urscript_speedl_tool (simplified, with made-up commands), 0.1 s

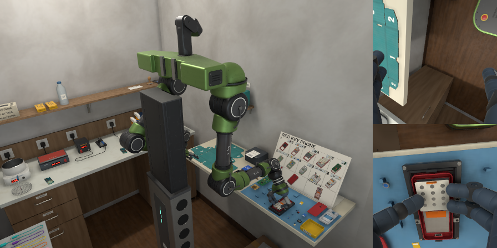R 445 1006 1080, 1 100 -2, -59 2 81, 26, tips 0 -22 129, 12 21 131, -12 21 131. L -36 921 1393, 34 89 30, -66 45 -59, 126, tips 0 75 145, 12 -74 147, -12 -74 147. Base. Camera 1931, -2 41 91, 100 6 0

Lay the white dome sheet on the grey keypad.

right: speedl(in_tool([0.000, 0.000, 0.000, 0.00, 0.00, 0.00]), a=5)
right: rq_move(233)
right: set_thumb([0.000, 0.000, 0.000])
right: set_index([0.000, 0.000, 0.000])
right: set_middle([0.000, 0.000, 0.000])
left: speedl(in_tool([0.000, 0.000, 0.000, 0.00, 0.00, 0.00]), a=5)
left: rq_move(0)
left: set_thumb([0.000, 0.000, 0.000])
left: set_index([0.000, 0.000, 0.000])
left: set_middle([0.000, 0.000, 0.000])
set_base([0.000, 0.000, 0.00])
